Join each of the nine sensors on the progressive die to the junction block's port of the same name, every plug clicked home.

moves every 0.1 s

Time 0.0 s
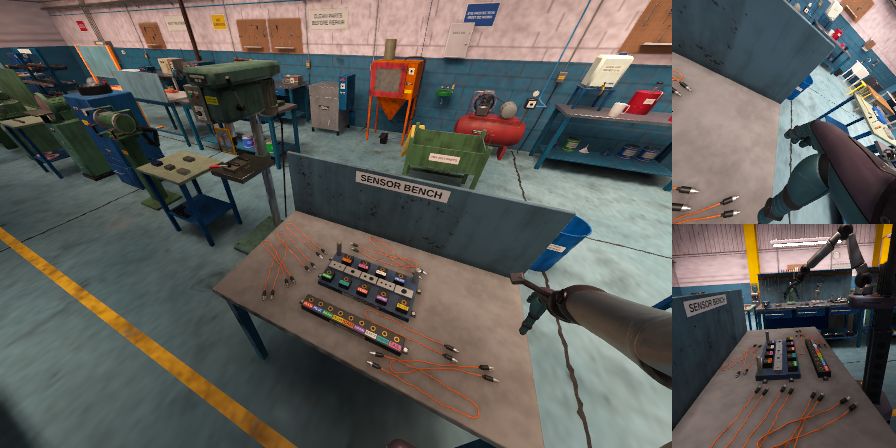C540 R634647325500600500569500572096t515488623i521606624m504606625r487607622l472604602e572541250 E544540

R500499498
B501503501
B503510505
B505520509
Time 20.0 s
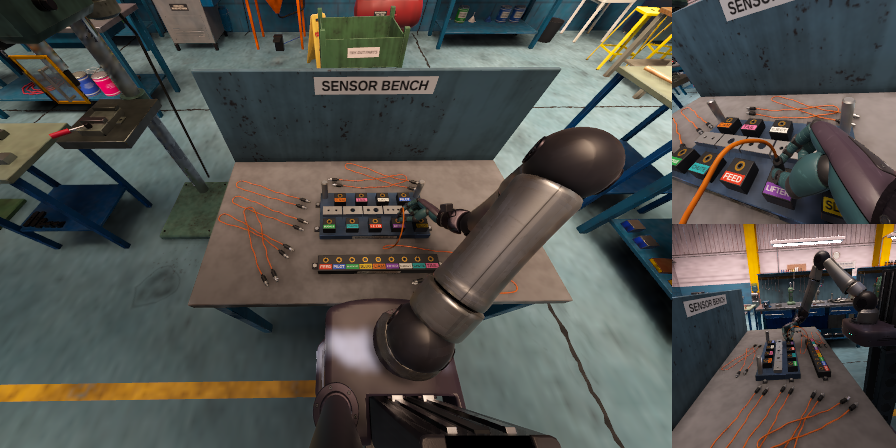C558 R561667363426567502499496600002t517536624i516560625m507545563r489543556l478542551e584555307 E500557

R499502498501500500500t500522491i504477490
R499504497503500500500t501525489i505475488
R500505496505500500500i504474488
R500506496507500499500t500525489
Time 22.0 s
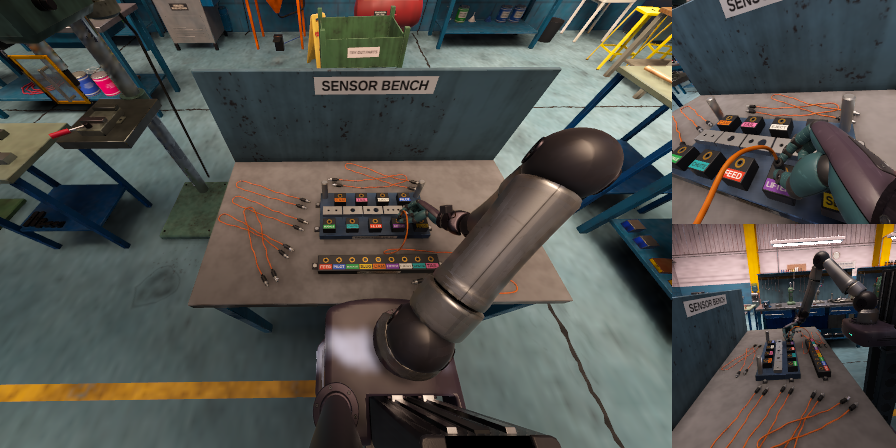C558 R561668362426568501499497600001t514536624i517560625m506545562r489543556l478542551e584555307 E500557

Rt501513495i502486495
Rt501500500i501500500
R500499499t501498500i501502500
Rt501496500i501504500
Rt500497500i501503500
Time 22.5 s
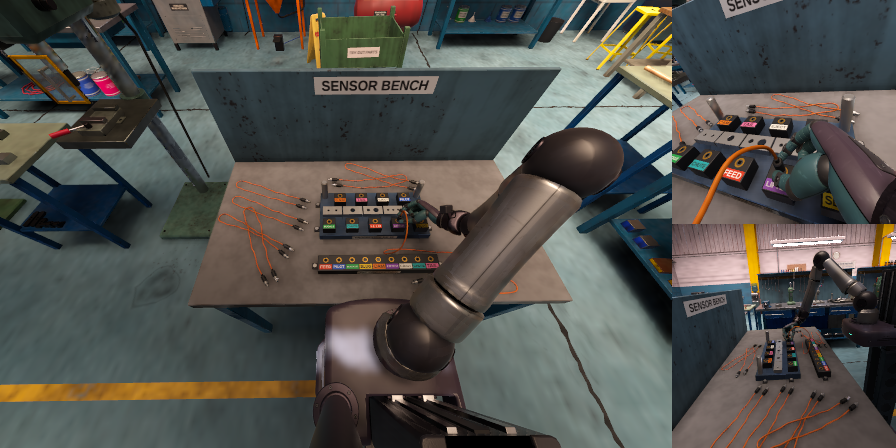C558 R562668362426568501499497600006t515533624i518563625m506545562r489543556l478542551e584555307 E500557

hold
R503495499t500497500i499500500m500499504r500498503l501498502e502498496
R509488499i498500500m500499506r501497504l500499503
R514477498502500497500i498500500m500500507r500498506l501498506
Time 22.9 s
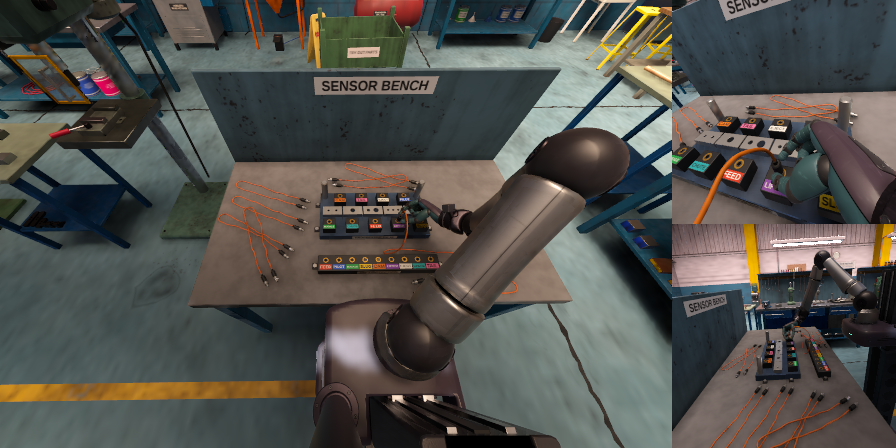C558 R563667362426568501499497600009t515530624i517564625m506544566r490541558l478541553e584555306 E500557

R517467497504500493500m500500506r500499504l500499504
R516459495507501488500i499500500m500500502
R514454494510502484500m500500502r500500502l500500502
R512452493511503482500m500500502r500500502
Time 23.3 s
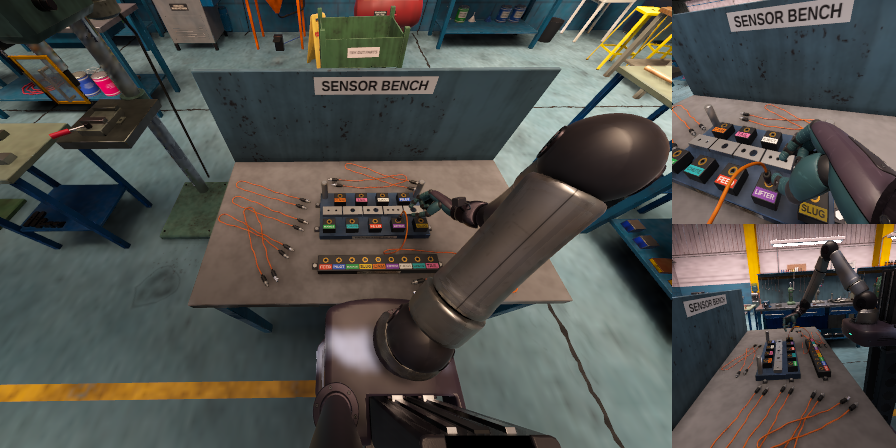C558 R568655361435575507499491600009t515530624i516565625m507544571r490540563l478540557e577545298 E500557

R512451492512503481500m500499503r500500502
R516454490511504480500m500500502r500500502l501500501
R522458486510504480500m500500502r500500502
R530465483509505480500l500500501
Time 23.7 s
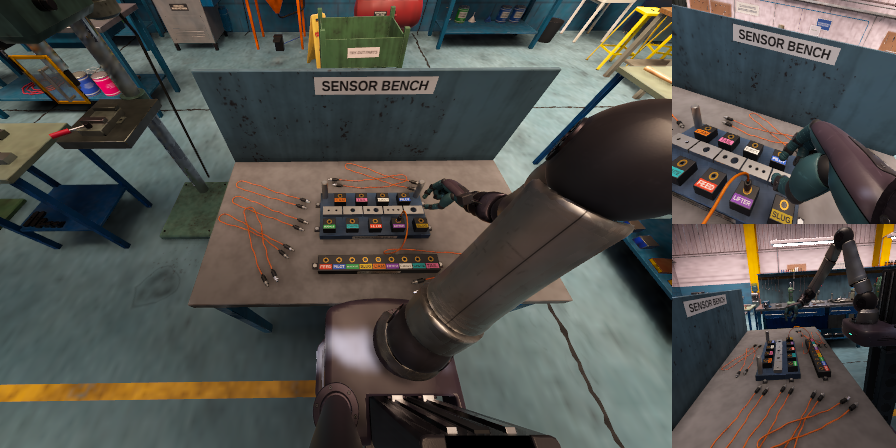C558 R576639359457588521500476597009t515530624i515565625m507543574r490540566l479540559e564533284 E500557

R537473480509506479500l500499501
R542482479508507479500
R545490477506507479500
R548495477504508479500
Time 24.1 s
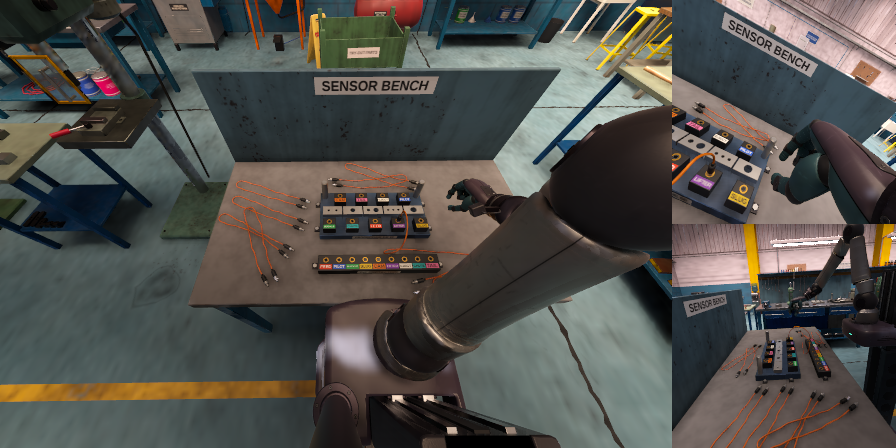C558 R591633352481593532501468595009t515530624i515565625m507543574r490540566l478539560e557529275 E500557

R549498477502508478500
R549501477500508478500
R548505477498508478500
R545512479497508478500
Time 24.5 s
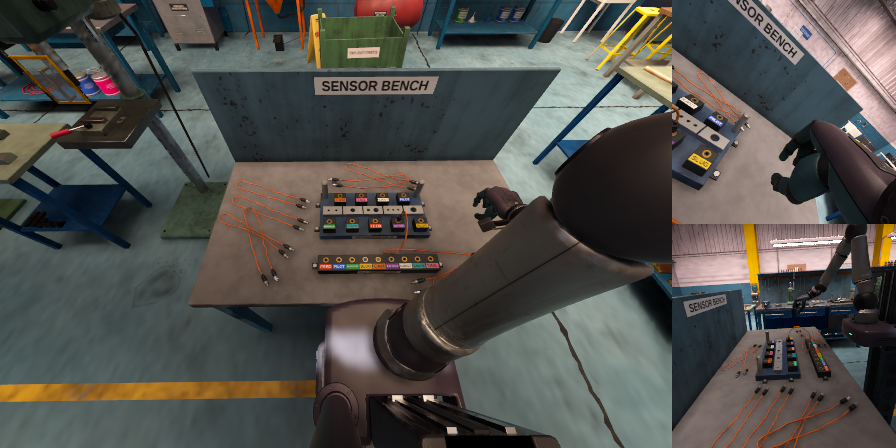C558 R608634345508594532501467595009t515530624i515565625m507543574r490540566l478539560e556529273 E500557

R542520481495508478500
R537529484493507478500
R530537487492506479500e522509516
R522543490490506479500
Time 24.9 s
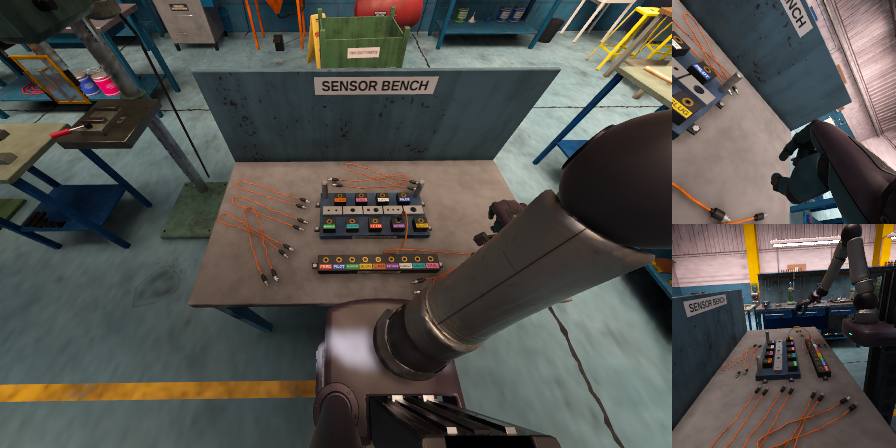C558 R622643339534591524502474597009t515530624i515565625m507543574r490540566l478539560e561530276 E500557

R515548493489505480500
R510549495488504480500
R509550496488504480500
R508548496488503480500
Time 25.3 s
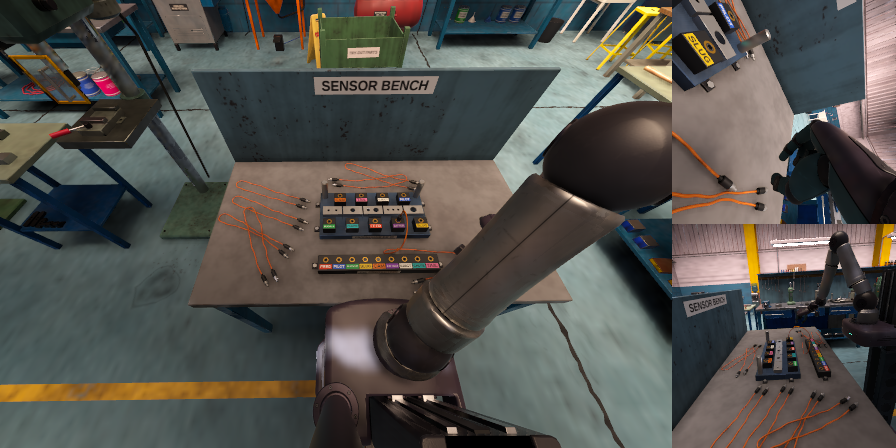C558 R626660337554584510502486599009t515530624i515565625m507543574r490540566l478539560e568536289 E500557

R507544496488503481500
R506539496489502483500
R505534496491501486500
R504529497494501490500
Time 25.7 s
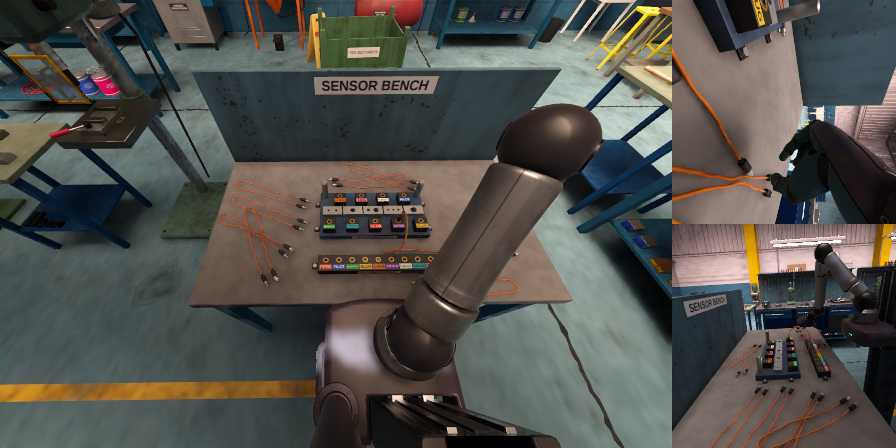C558 R629671336567574500503497600009t515530624i515565625m507543574r490540566l478539560e570548308 E500557

R502525498
R501518499
hold
R500504499
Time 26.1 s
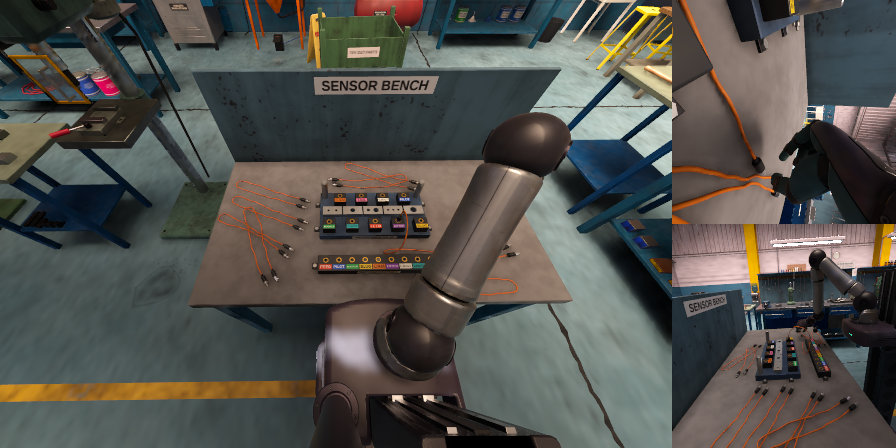C558 R629678336571571498503500600009t515530624i515565625m507543574r490540566l478539560e572555316 E500557

hold
hold
hold
R499505498
R499511496
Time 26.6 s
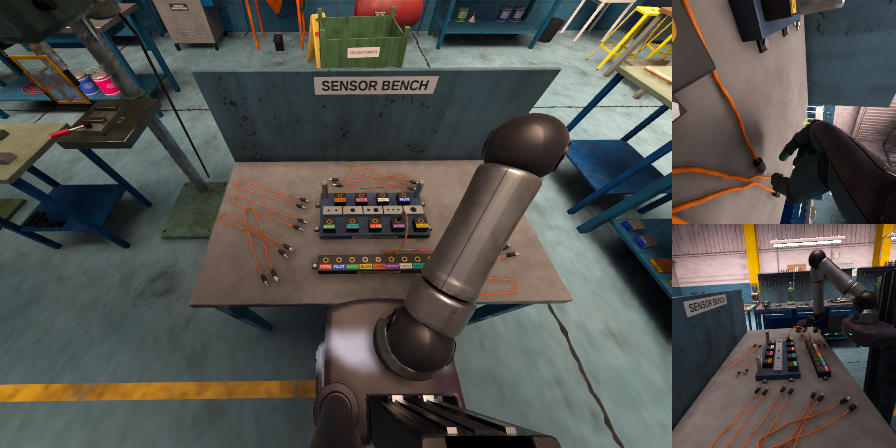C558 R629679336571571498503500600009t515530624i515565625m507543574r490540566l478539560e572556316 E500557

R499517495
R501518496500500501500
R501516497
R502512498
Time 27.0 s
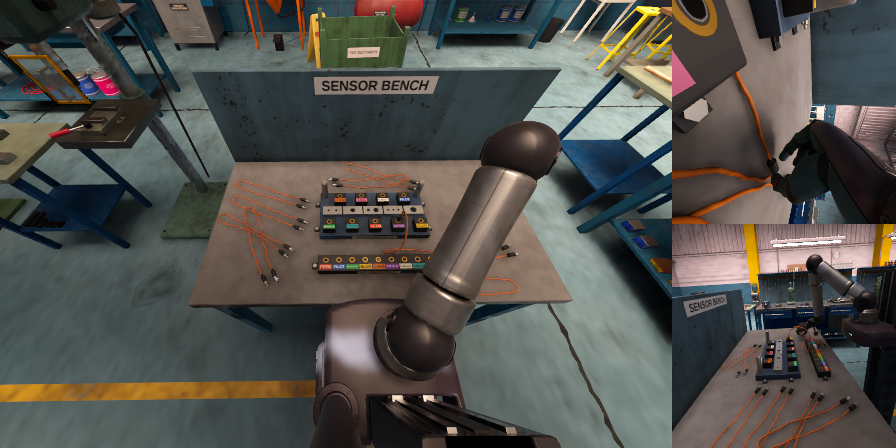C558 R629684335570571498503500600009t515530624i515565625m507543574r490540566l478539560e575561319 E500557

R501507499
R500503499
Rt500499501
Rt501499501
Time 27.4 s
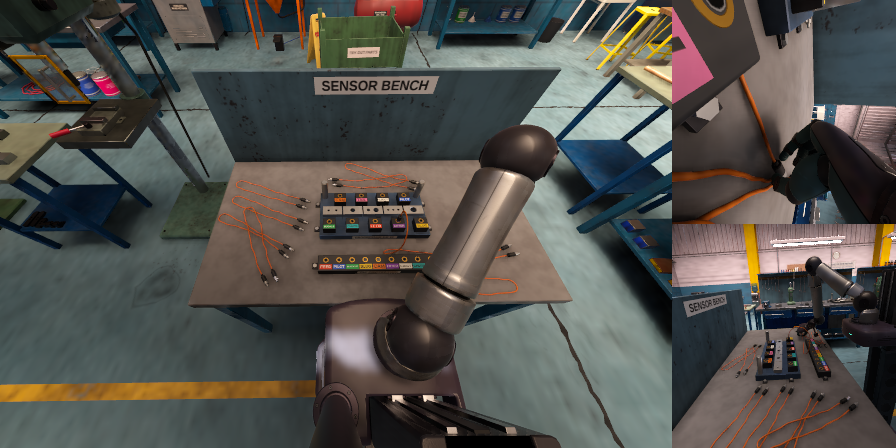C558 R630687334570571498503500600009t514529624i515565625m507543574r490540566l478539560e576563320 E500557

hold
hold
Rt502502500i500498500
Rt501505500i500496500
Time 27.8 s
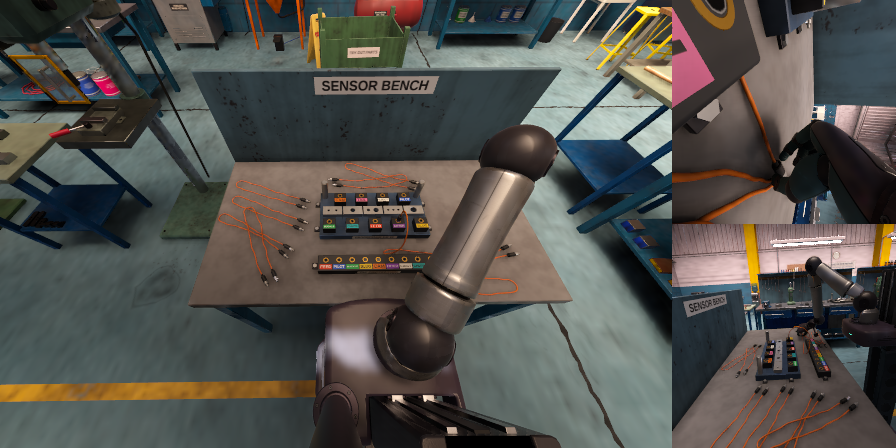C558 R630687334570571498503500600009t514530624i515564625m507543574r490540566l478539560e576563321 E500557

Rt501505500i500496500
Rt501505500i500495500
Rt501506500i500495500
Rt502506500i500499500
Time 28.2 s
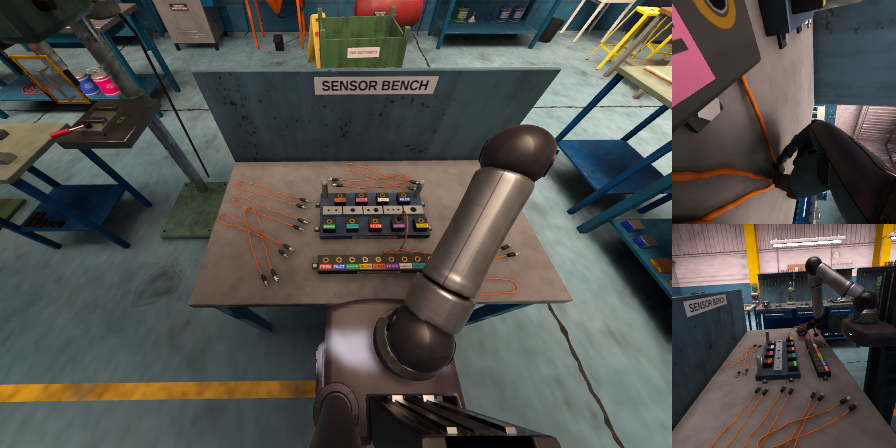C558 R630687334570571498503500600004t513533625i515560626m507543574r490540566l478539560e576563321 E500557

Rt502508498i501494498m500500499
Rt503515495i502486495m500500497r500500497l501501498
Rt504521493i504480493
Rm500500497r500500497l501501497
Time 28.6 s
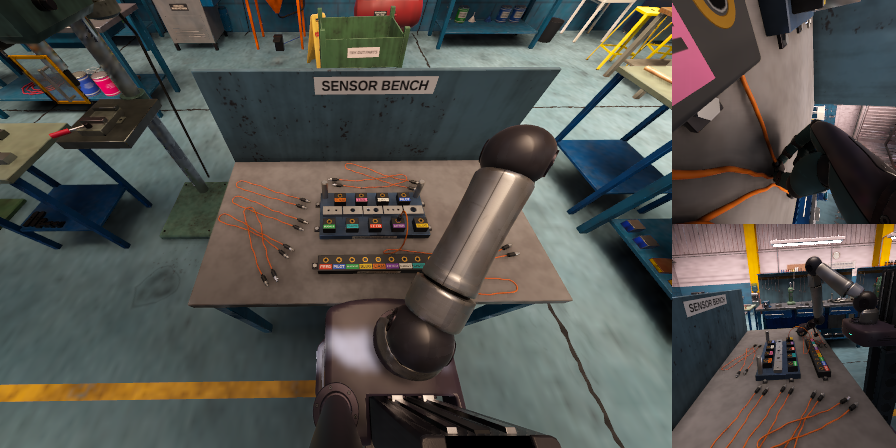C558 R630687334570571498503500600001t513535625i516559626m507544572r490540564l479540558e576563321 E500557

Ri503481493m500500497r500500497
Rt503519493m500500497r500500497l500500498
Rm500500497r500500497l500500498
hold
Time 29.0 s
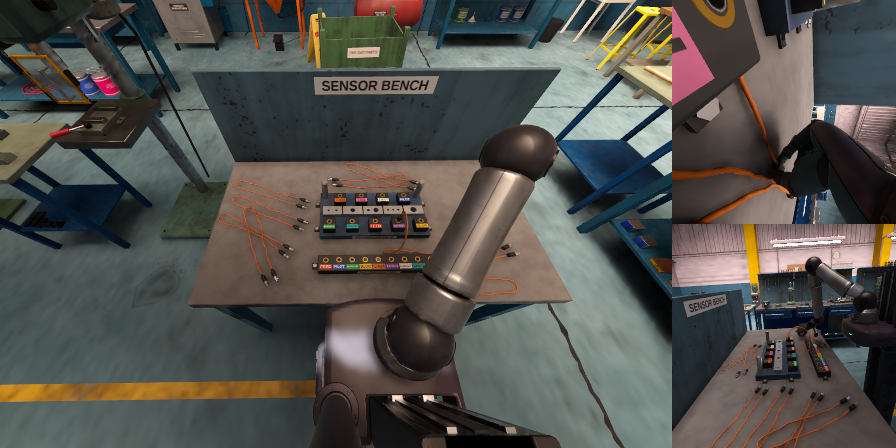C558 R630687334570571498503500600001t513536625i516559626m507544568r490540560l479540555e576563320 E500557

Rm500500497r500501497l500501498
R500497499
R500494499m500500497r500501497l500501498
R500490499
R500487499m500501498r500501498l500501498
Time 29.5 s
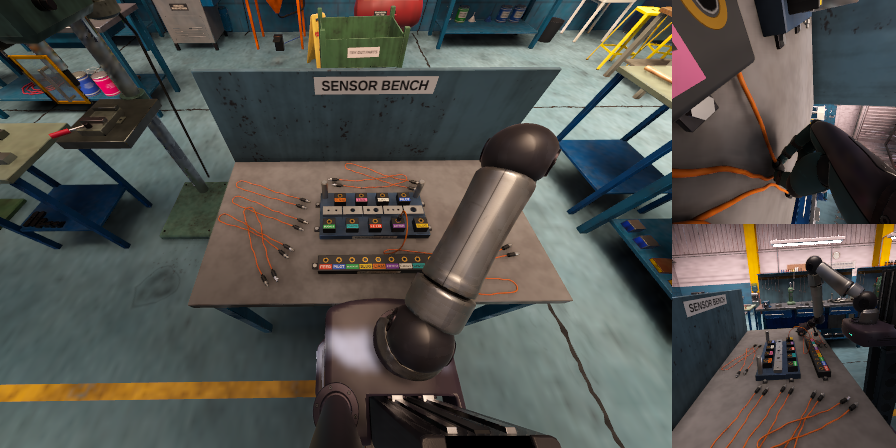C558 R630685334570571498503500600001t513536625i516559626m507544565r490541557l478541552e576561320 E500557

R500486499
R500486499
R500490499m500501499r499502499
hold
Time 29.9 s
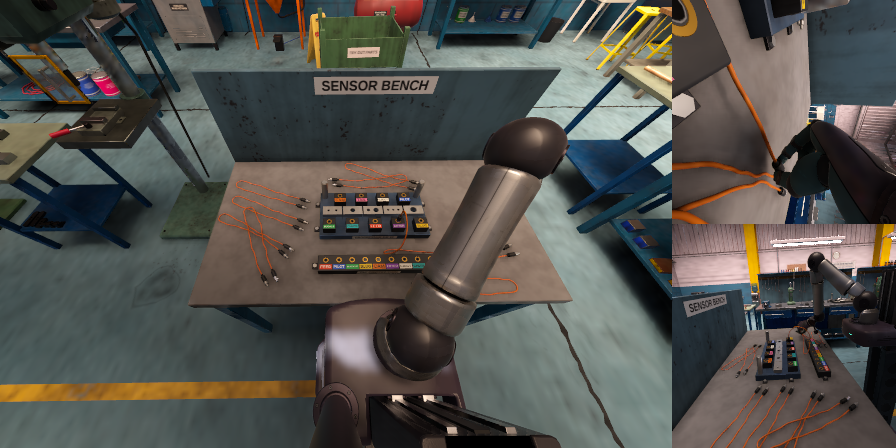C558 R630681334570571498503500600001t513536625i516559626m507545564r490542556l478542551e574557317 E500557

hold
hold
R499488499501500501500
R498476498502499503500
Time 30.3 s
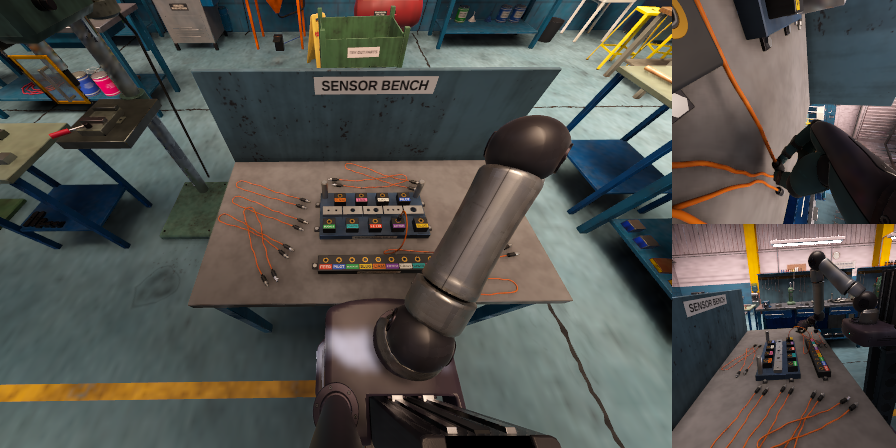C558 R630680334570572498503500600002t513536625i516559626m507546563r489543556l478542551e573556316 E500557

R495462497505499508500
R493454496508499513500
R491447495510499518500
R490443495511498520500
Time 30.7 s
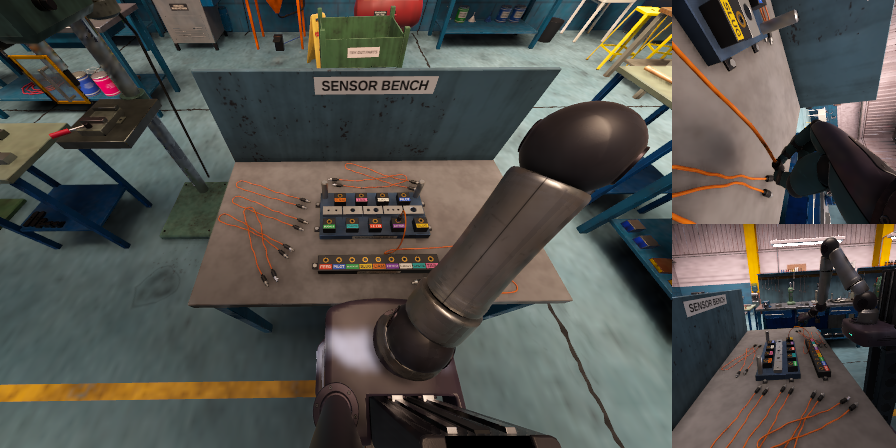C558 R627664334558581506503491600002t513536625i516559626m507546563r489543556l478542551e570542300 E500557

R487440493511497521500
R484441492511496521500
R476445490510495522500
R467452489508495523500
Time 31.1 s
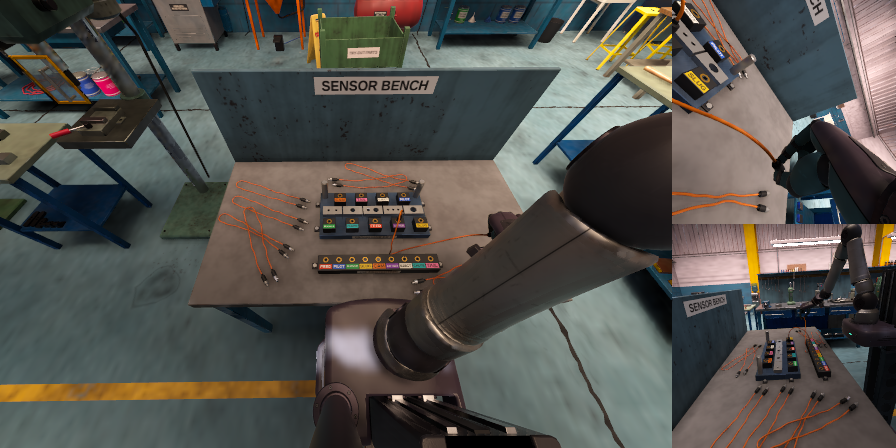C558 R621647333539590518502480598002t513536625i516559626m507546563r489543556l478542551e562531276 E500557

R455463487506494524500
R447474486505494524500
R441486485503493525500
R439494486501493525500
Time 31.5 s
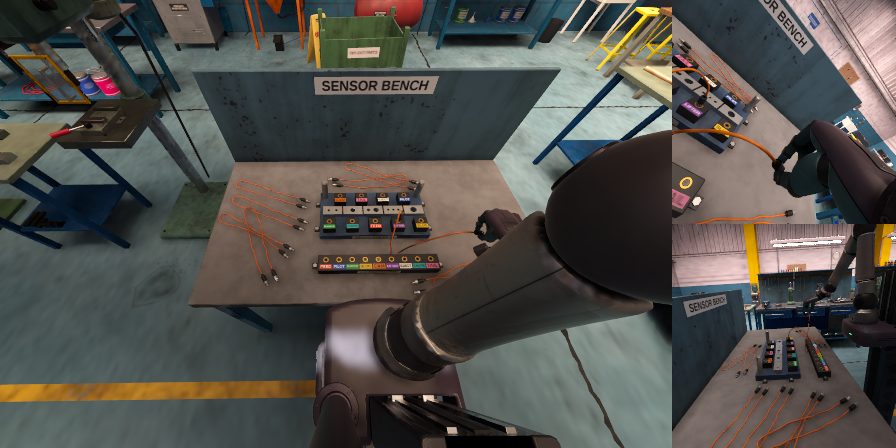C558 R602637328510596526501474596002t513536625i516559626m507546563r489543556l478542551e550527266 E500557

R438498486499493525500
R437500487497493525500
R438501487495493525500
R440504488493493524500
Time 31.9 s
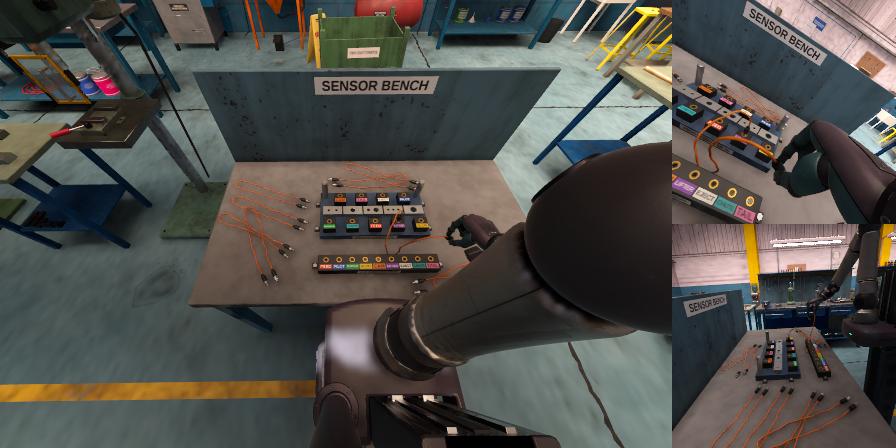C558 R580637324481596522501477597002t513536625i516559626m507546563r489543556l478542551e544526262 E500557

R443509489491494524500
R447517490490495523500
R455528491489496522500
R463538493488497522500
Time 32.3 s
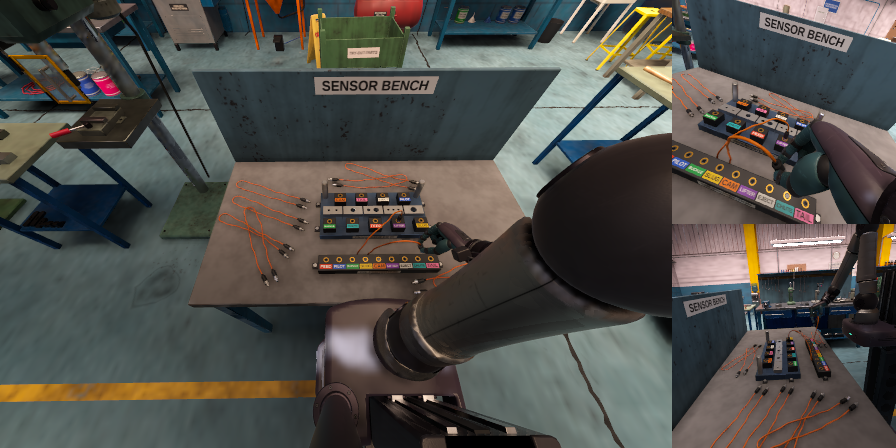C558 R562643320456589510500489599002t513536625i516559626m507546563r489543556l478542551e547527264 E500557

R473546496487498521500
R481550499486499521500e573526553
R487551502486500519500e573535553
R490548506487501517500
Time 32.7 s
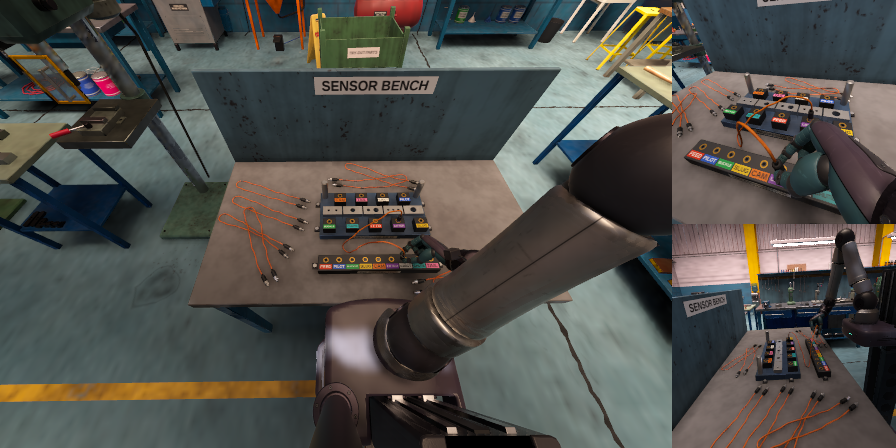C558 R555657319438578497499503600002t513536625i516559626m507546563r489543556l478542551e569534281 E500557

R492541513491501513500
R493533518494500508500
R496522520
R498513519499500501500
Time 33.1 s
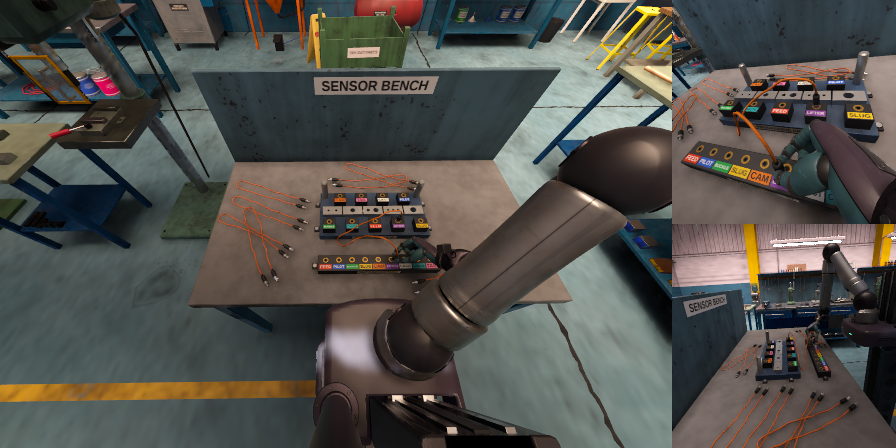C558 R552670325428569490498512599002t513536625i516559626m507546563r489543556l478542551e583546294 E500557

R499506512
R500502506
hold
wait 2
R500501499
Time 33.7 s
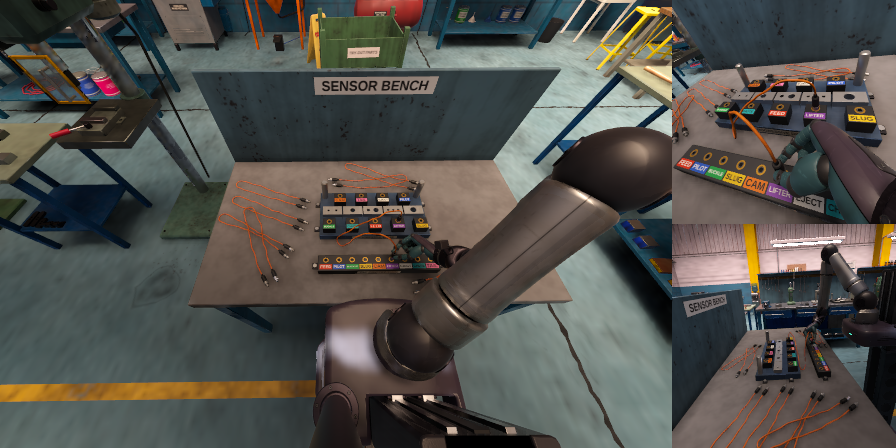C558 R552671327428569491499512599002t513536625i516559626m507546563r489543556l478542551e584547296 E500557

R500503500
R500505500
R500505500
R500504499501500499500
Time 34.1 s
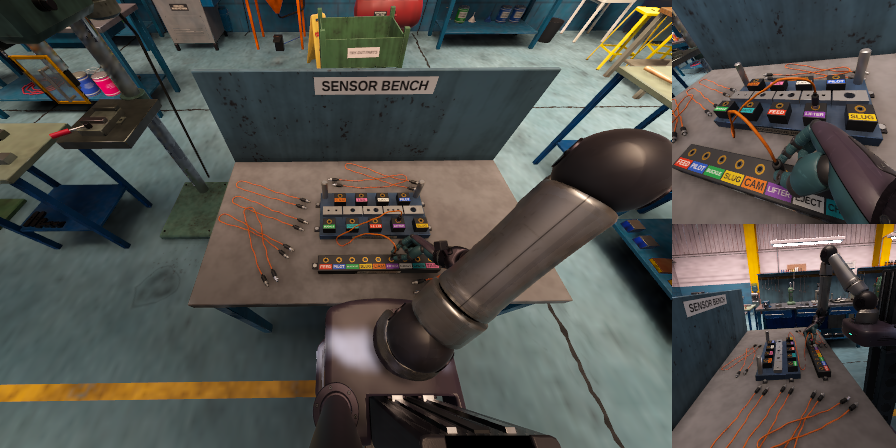C558 R552672328428569491499512599002t513536625i516559626m507546563r489543556l478542551e585549297 E500557

R500504499t502519493
R500503499
R500503499502500500500
R500504499503500500500
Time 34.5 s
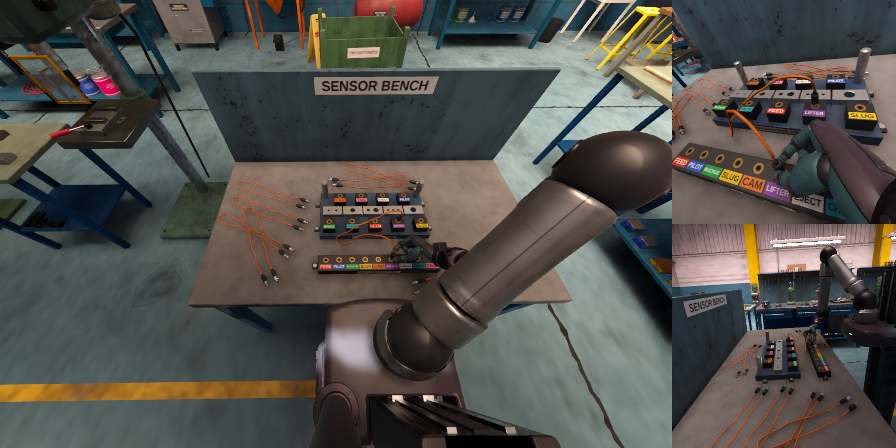C558 R552673328429570492499511599002t513536625i516559626m507546563r489543556l478542551e586550298 E500557

R500504499503500500500
hold
hold
R499503500
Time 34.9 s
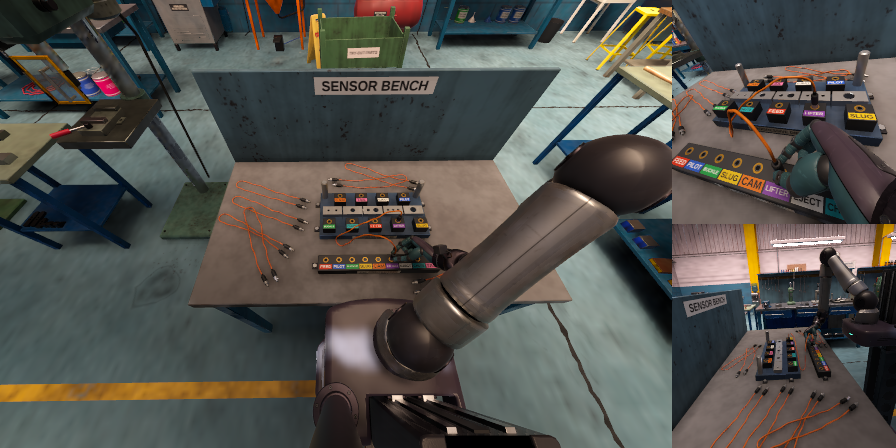C558 R552674328429570493499508600002t514535625i516558626m507546563r489543556l478542551e587551298 E500557

hold
hold
R499505499502500500500t502527489i504475489
R499506498504500500500t503530487i505473487
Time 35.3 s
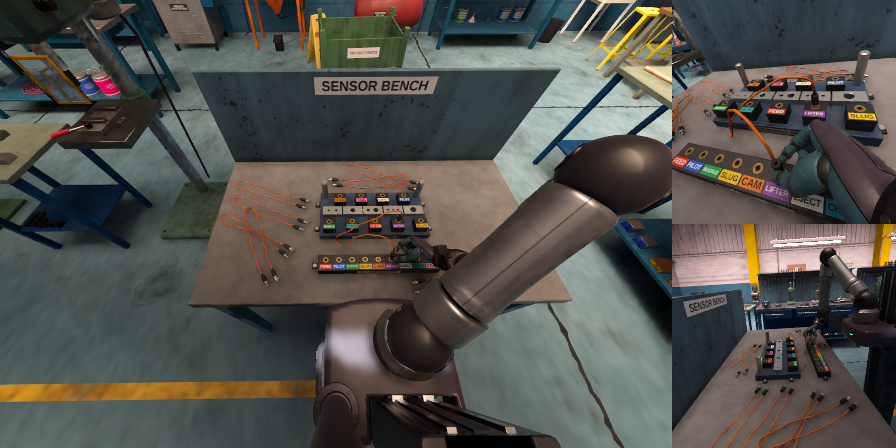C558 R552674328428570493499508600002t514535625i516558626m507546563r489543556l478542551e588551298 E500557

R499508498506500500500i505472487
R499507498507500500500
R499508498506500499500t502530487i505472486
R499508498505500499500
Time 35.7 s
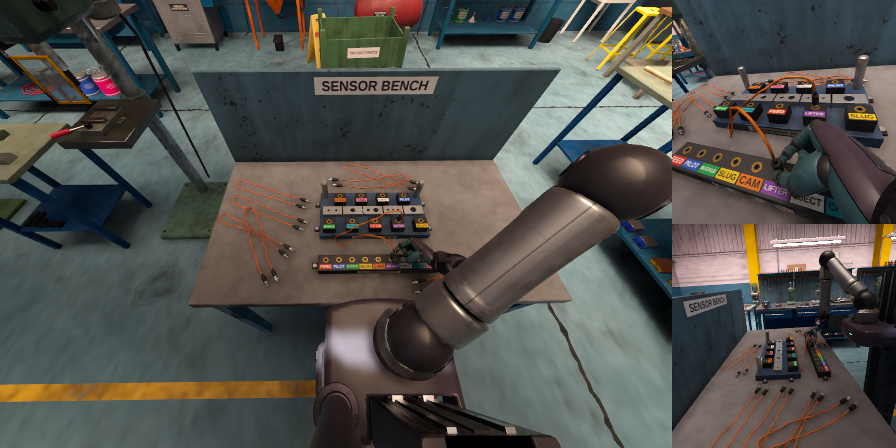C558 R552676327428570499499501600001t514535625i516558626m507546563r489543556l478542551e592555298 E500557

hold
R499505499502500500500
hold
hold
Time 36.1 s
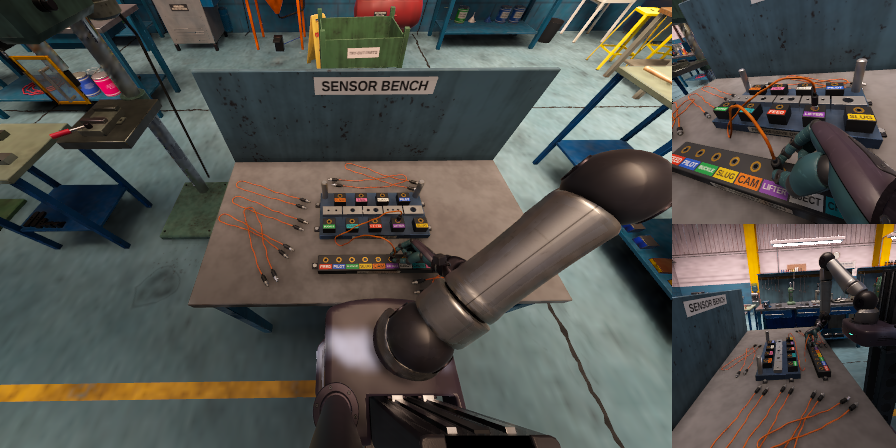C558 R552676327428570501499498600001t515536625i517558626m507546563r489543556l478542551e594556297 E500557

hold
R499502500496500499500
R499500500493500499500
R499499500491500499500
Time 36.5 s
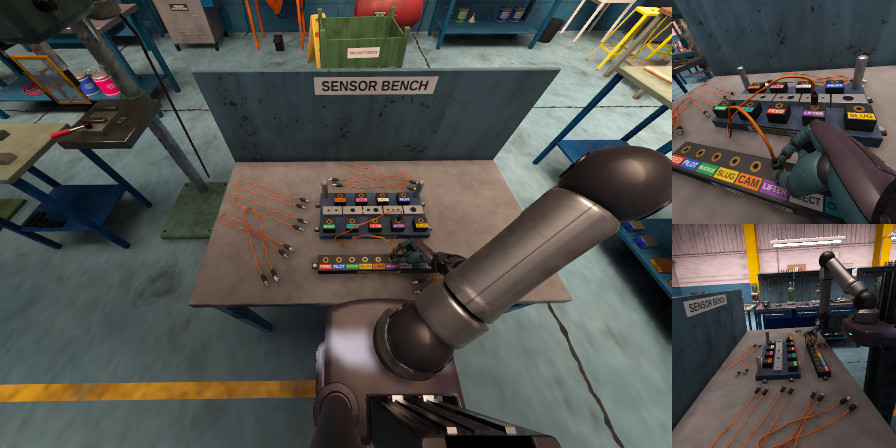C558 R552676327428570498499502600001t515535625i517558626m507546563r489543556l478542551e592555298 E500557

R500498500492500499500
hold
hold
R500499499499500500500
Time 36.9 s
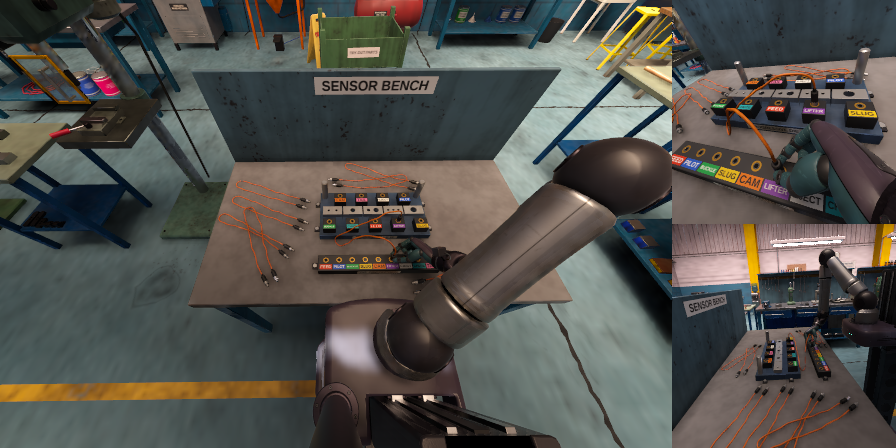C558 R552675327429570494499508600001t513536624i517558626m507546563r489543556l478542551e589552298 E500557

hold
hold
hold
R500501499503500500500
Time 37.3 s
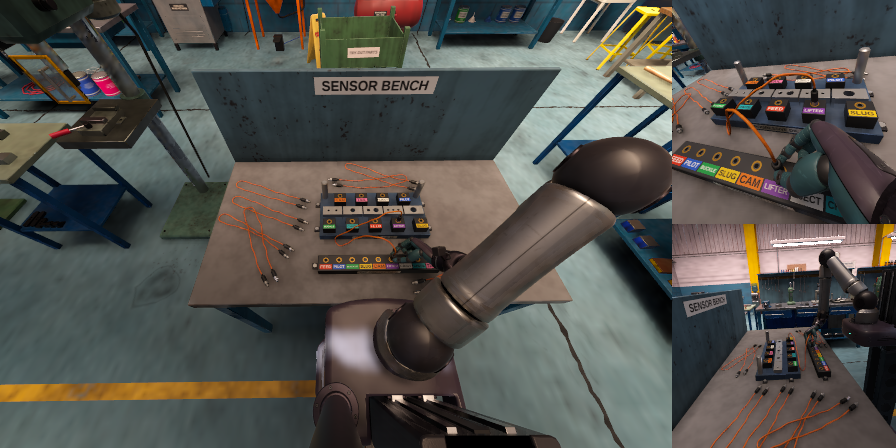C558 R552675327429570494499508600001t513536624i517558626m507546563r489543556l478542551e588552298 E500557

R500502499505500500500
R499503498507500500500
R499504498507500500500
R499505498506500500500e515511496
